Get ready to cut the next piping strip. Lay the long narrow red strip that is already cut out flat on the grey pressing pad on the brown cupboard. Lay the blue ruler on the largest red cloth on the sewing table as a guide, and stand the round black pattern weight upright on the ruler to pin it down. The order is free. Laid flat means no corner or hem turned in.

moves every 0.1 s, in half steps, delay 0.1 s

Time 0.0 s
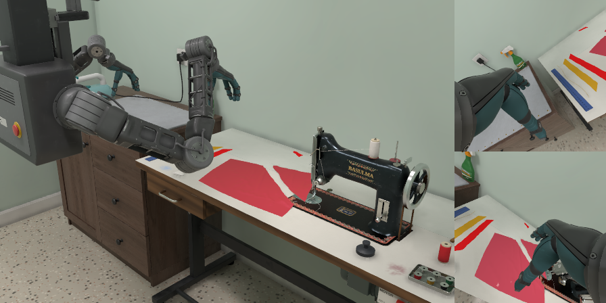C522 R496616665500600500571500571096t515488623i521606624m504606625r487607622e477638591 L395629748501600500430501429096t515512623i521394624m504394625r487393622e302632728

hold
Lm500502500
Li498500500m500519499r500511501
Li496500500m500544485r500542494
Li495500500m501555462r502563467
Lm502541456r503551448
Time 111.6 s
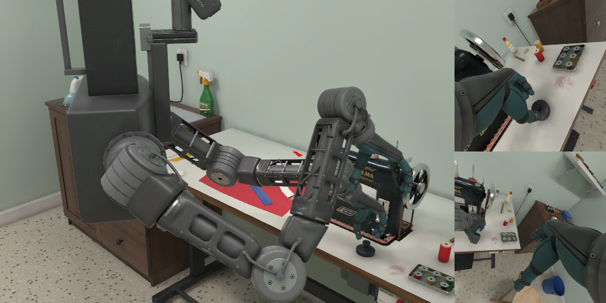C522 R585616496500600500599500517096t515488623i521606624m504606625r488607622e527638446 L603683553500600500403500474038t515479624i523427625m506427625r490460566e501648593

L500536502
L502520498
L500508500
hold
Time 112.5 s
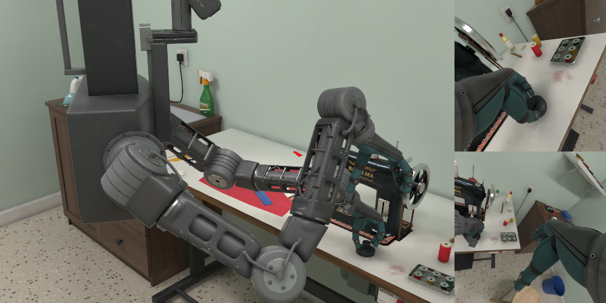C522 R585616496500600500599500517096t515488623i521606624m504606625r488607622e527638446 L603689554501600499403500475034t515477624i523429625m506428625r490460566e500650593

Lt500496500i500503500m500504500
Li500503500m500504500
Lt500497500i500503500m500504500
Lt500497500i500503500m500504500
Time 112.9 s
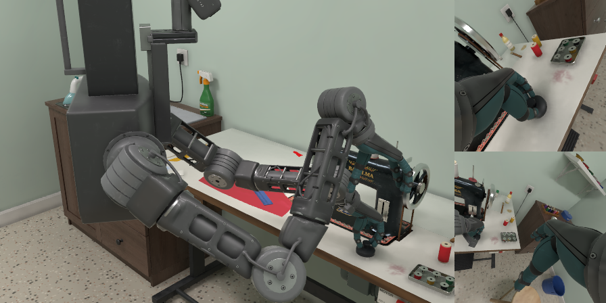C522 R585616496500600500599500517096t515488623i521606624m504606625r488607622e527638446 L603689554501600499403500475025t515473624i523433625m506433625r490460566e500650593

Lt500496500i500503500m500504500
Li500503500m500504500
Lt499496500i500503500m500504500
Lt499496500i500503500m500504500
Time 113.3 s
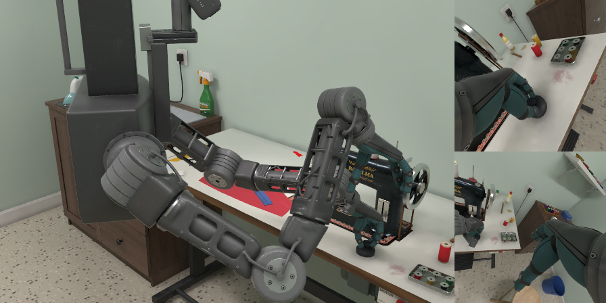C522 R585616496500600500599500517096t515488623i521606624m504606625r488607622e527638446 L603689554501600499403500475017t516469624i523436625m506438625r490460566e500650593

Li500503500m500504500
Lt500499500i500499500m501500500
Lt501493498i500501500m500503499r500500499
Lt501486495i499504498m500506497r500500497
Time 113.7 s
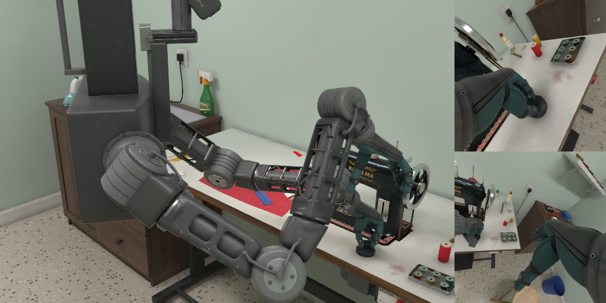C522 R585616496500600500599500517096t515488623i521606624m504606625r488607622e527638446 L603689554501600499403500475014t515467625i523438625m506440625r490460566e500650593

Lt502482494i499508498m499508496
Lm499509496r500500497
Lt501488496i500505499m500508497r500500497
L500494500
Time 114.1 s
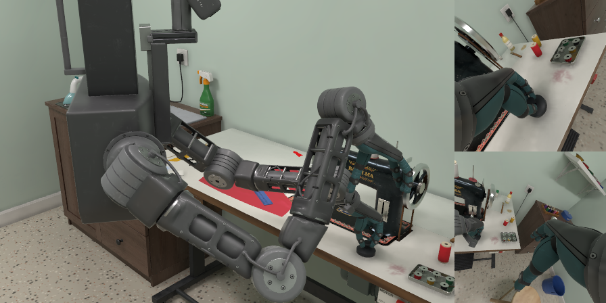C522 R585616496500600500599500517096t515488623i521606624m504606625r488607622e527638446 L603689554501600499403500475009t516464624i523440625m505441625r490460562e500650593

L500474500t500488496m500507497r500500497
L502452500r500499497
L504436500t500486495i499506498m499508496e515480508
L502436500t500484494i498507497m500509495r500499498
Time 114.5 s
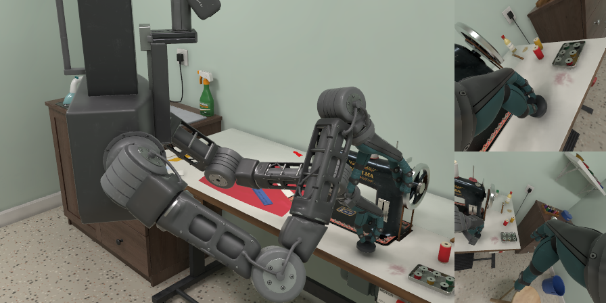C522 R585616496500600500599500517096t515488623i521606624m504606625r488607622e527638446 L603684554501600499403500475009t516465624i524440625m506441625r490459559e500650594

L500458500t501482493i498508497m500510495r500499498
L500480500
Lr500499499
Lr500499499
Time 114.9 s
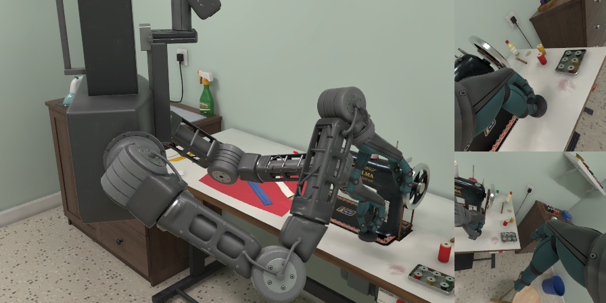C522 R585616496500600500599500517096t515488623i521606624m504606625r488607622e527638446 L603677554501600499403500475009t516464624i523440625m506441625r490458556e502647595

hold
L489500505500502500500
L468500518500510500500
L444500535500518502500
L423500549500524502500
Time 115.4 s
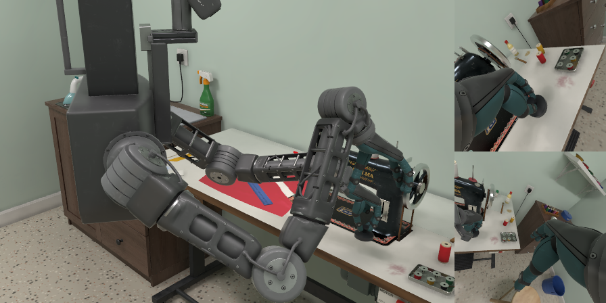C522 R586616496500600500599500517096t515488623i521606624m504606625r488607622e527638446 L599677556501600499402501479009t516464624i523440625m506441625r490457556e500649597

L412500559500528502500
L407502565500530500500
L412500571500532500500
L417500578500532502500e421506600
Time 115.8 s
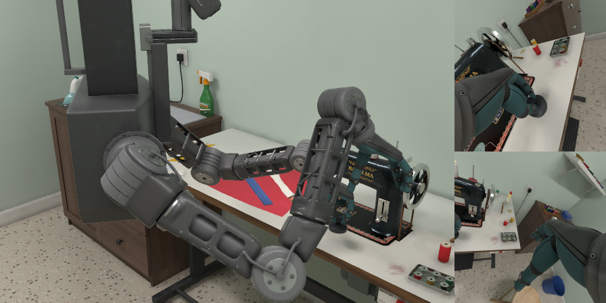C522 R585616496500600500599500517096t515488623i521606624m504606625r488607622e527638446 L582677567501600500400501498009t516464624i523440625m506441625r490457556e487657614

L423500583500532502500t500483493
L428500589500532502500
L430500591500532502500
L433500594500530500500
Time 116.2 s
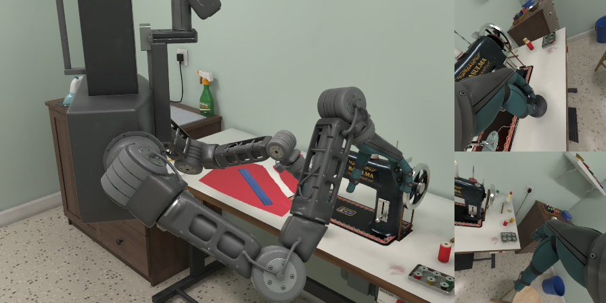C522 R585616496500600500599500517096t515488623i521606624m504606625r488607622e527638446 L566677584500600500402500520009t516464623i523440625m506441625r490457556e471657633

L435500594500530500500
L435502594498530502500
L435502594498530502500
L435502594500530500500
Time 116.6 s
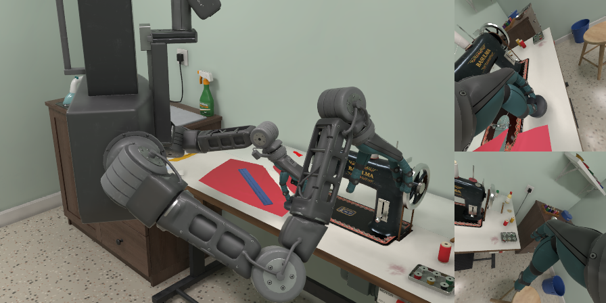C522 R585616496500600500599500517096t515488623i521606624m504606625r488607622e527638446 L553678603500600500408500540009t516464623i523440625m506441625r490457556e454649649

L435500594500530500500
L435500594500530502500
L437500596500530502500
L441502600500532502500e445428529
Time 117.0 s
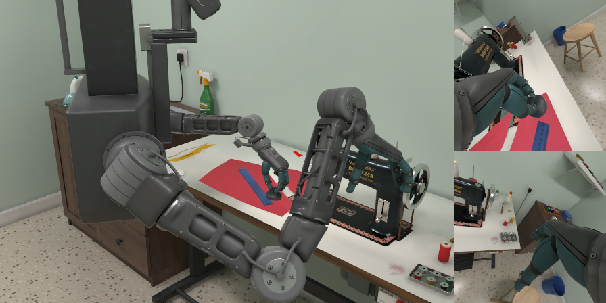C522 R585616496500600500599500517096t515488623i521606624m504606625r488607622e527638446 L540678622500600501419500558009t516464623i523440625m506441625r490457556e437635661

L449500601498532500500t499483494
L456500604498532500500
L464498607500532500500
L472500608500532502500
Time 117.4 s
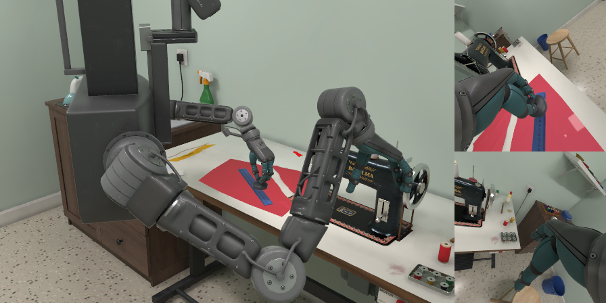C522 R585616496500600500599500517096t515488623i521606624m504606625r488607622e527638446 L530678642500600500433500575009t515464624i523440625m506441625r490457556e428623665

L481500599500528502500
L489500580500524500500
L494500553502516500500
L497500525
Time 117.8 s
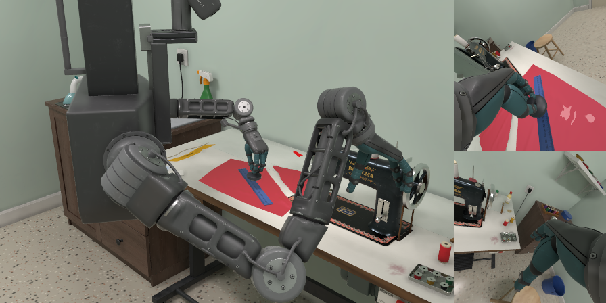C522 R585616496500600500599500517096t515488623i521606624m504606625r488607622e527638446 L527678660501600499448501585009t515464624i523440625m506441625r490457556e430623665

hold
hold
hold
L502518502
L504536504500502502500
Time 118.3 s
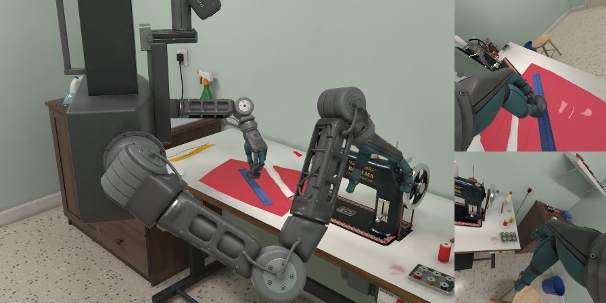C522 R585616496500600500599500517096t515488623i521606624m504606625r488607622e527638446 L527679662500600500449500586009t515464624i523440625m506441625r490457556e431624665

L504542502
L504532502
L500526502
L500522502t500487495i499506498m500508496
